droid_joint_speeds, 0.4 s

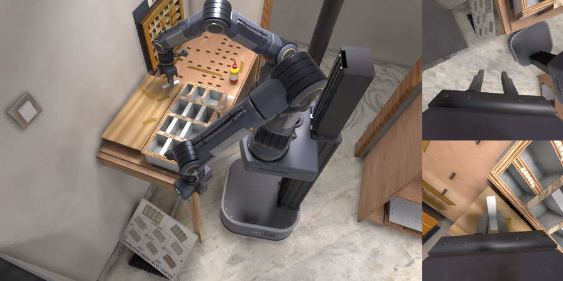R joints -37 63 -54 85 33 52 123, 539 -161 928, 0 0 -100, -63 78 0, 17. L joints 78 -3 39 116 -17 55 -65, 279 425 1051, 0 -1 -100, -58 -81 1, 40. Torso joints 583. Base. Camera 151 770 1879, 12 -55 -83, -98 -19 -2

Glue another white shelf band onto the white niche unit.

[-0.18, -0.30, 0.09, 0.44, -0.22, -0.22, -0.60, 0.89, 0.00, 0.00, 0.00, 0.00, 0.00, 0.00, 0.00, 0.64, 0.000, 0.000, 0.000, 0.000]
